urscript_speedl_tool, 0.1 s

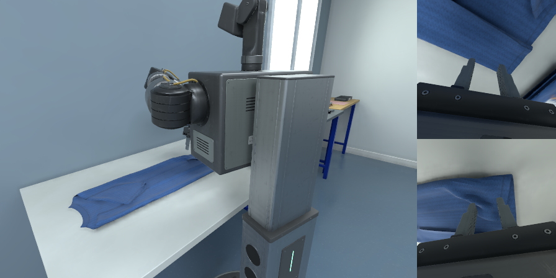R -111 461 1183, -17 97 -18, 68 25 69, 37. L -7 445 1022, 3 100 0, 51 -2 86, 41. Base. Camera 531, 0 33 95, 100 1 0

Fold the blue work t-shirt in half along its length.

speedl(in_tool([0.002, 0.009, 0.000, 0.22, 0.02, -0.09]), a=5) # right
rq_move(169) # right
speedl(in_tool([-0.019, 0.082, 0.055, 0.02, 0.08, 0.59]), a=5) # left
rq_move(159) # left
set_base([0.000, 0.000, 0.00])
